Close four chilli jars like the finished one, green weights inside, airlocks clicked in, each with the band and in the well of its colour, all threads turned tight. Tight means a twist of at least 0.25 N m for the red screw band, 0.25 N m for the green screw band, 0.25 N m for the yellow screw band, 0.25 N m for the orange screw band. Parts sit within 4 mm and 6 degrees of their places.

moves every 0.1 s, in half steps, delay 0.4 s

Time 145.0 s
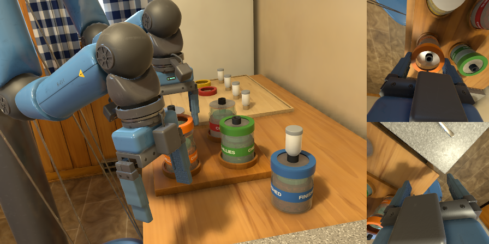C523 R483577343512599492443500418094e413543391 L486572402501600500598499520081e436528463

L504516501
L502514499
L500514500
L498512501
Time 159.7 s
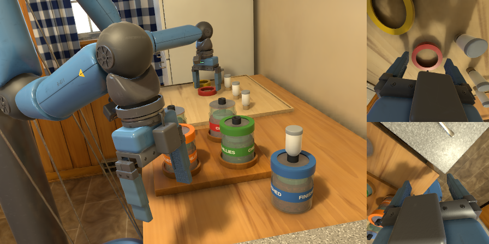C523 R483577344512599492443500418094e413543391 L512601552500600500582500442094e440534519

hold
L499498498500498500500
L500486485500494500500
L500474468500490500500
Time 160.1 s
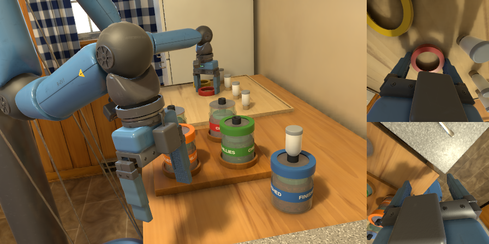C523 R483577343512599492443500418094e413543391 L513602552501600500581500442082e440534519

L503466442500482500500
L503464419500476500500
L502466409500472500500
L504468406498470501500
L503470405498470501500
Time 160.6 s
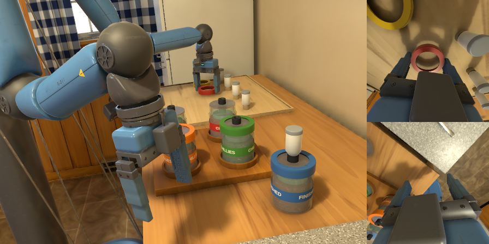C523 R483577344512599492443500418094e413543391 L513599547501600500585500447082e438535515

L504470406500470500500
L504470406498470501500
L504470406498472501500
L504468406500472500500
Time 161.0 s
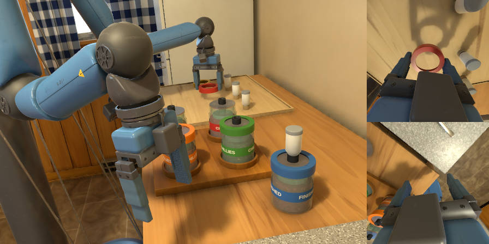C523 R483577343512599492443500418094e413543391 L513591526501600501594500467082e435537508

L504468406500470500500
L504470406498470501500
L504470406498470501500
L504468406497470499500
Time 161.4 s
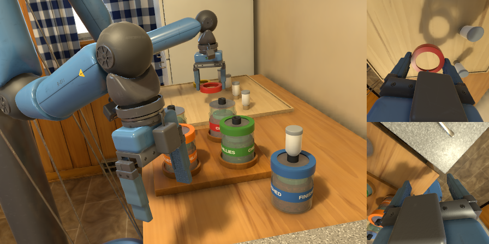C523 R483577344512599492443500418094e413543391 L514584505500600501599500489082e435538502

L504468406499470498500
L504470406500470500500
L504470406498470501500
L502470407498470501500
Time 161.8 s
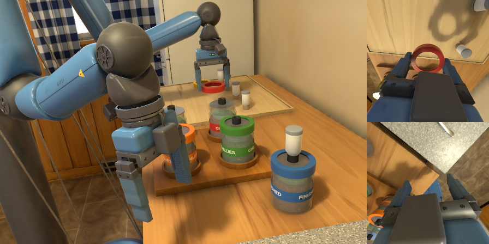C523 R483577343512599492443500418094e413543391 L515577484500600501599500512082e438536496

L504474406500470500500
L504488408500472500500
L503504417498474501500
L501520443497482499500
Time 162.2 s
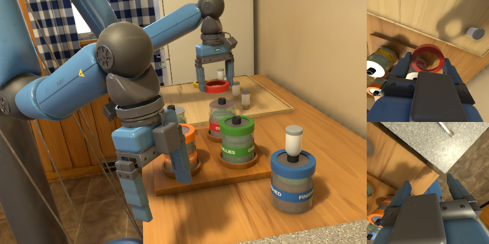C523 R483577343512599492443500418094e413543391 L516571463501600501594499535082e443533487

L500528473499490498500
L501520491
hold
hold
